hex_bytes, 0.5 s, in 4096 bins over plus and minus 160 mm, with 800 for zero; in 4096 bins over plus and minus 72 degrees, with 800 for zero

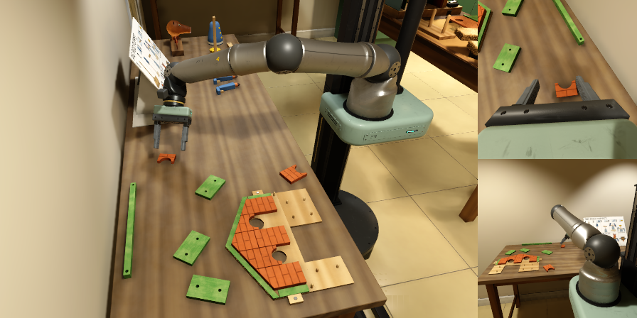R -216 629 832, -9 75 -65, -99 0 14, 74. Base. Camera 690, 0 63 77, 100 0 0

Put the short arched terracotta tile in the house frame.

6DF8B585783F7F87C4538800800800
